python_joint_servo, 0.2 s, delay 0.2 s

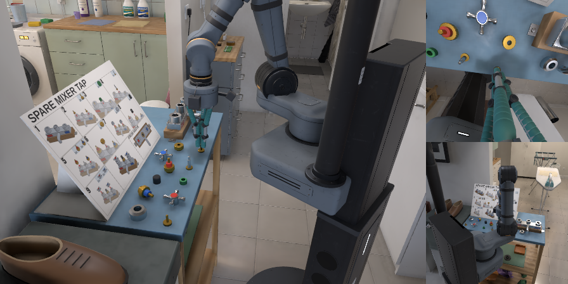R joints 10 -62 7 141 -10 38 -44, 351 151 41, 0 0 -100, 100 -4 0, 4. Torso joints 736. Base. Camera -286 796 563, 58 -64 -50, -73 -68 2
arm.servo_j([0.172, -1.091, 0.119, 2.457, -0.175, 0.656, -0.772])
arm.gripper.move(0.004)
torso.move(0.736)
base.move(0.000, 0.000, 0.000)

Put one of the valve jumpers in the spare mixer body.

arm.servo_j([0.273, -1.033, 0.112, 2.184, -0.268, 0.988, -1.027])
arm.gripper.move(0.000)
